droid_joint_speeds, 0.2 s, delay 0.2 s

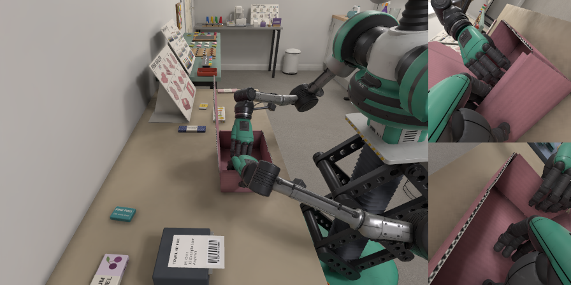R joints 29 22 -31 102 59 -82 -56, 442 -39 18, 10 2 -99, -3 100 1, 40, tips 15 19 124, 21 75 125, 4 75 125, -13 75 122, -27 77 109. L joints 21 40 -21 103 89 -66 -78, 461 125 45, 26 -30 -92, 5 95 -30, 9, tips 15 -39 122, 21 -63 124, 4 -63 125, -12 -64 121, -28 -64 110. Torso joints 242. Base. Camera 530 701 560, 2 -84 -55, -100 -2 0

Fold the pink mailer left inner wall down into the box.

[0.00, 0.00, 0.00, -0.01, 0.00, 0.00, 0.00, 0.56, 0.000, 0.000, 0.000, 0.004, -0.005, -0.001, 0.000, 0.000, 0.000, 0.000, 0.000, 0.000, 0.000, 0.000, 0.000, 0.00, -0.02, -0.01, -0.06, 0.00, 0.01, -0.06, 1.00, 0.000, 0.000, 0.000, 0.000, 0.000, 0.000, 0.000, 0.000, 0.000, 0.000, 0.000, 0.000, 0.000, 0.000, 0.000, -0.001, 0.000, 0.000, 0.00]
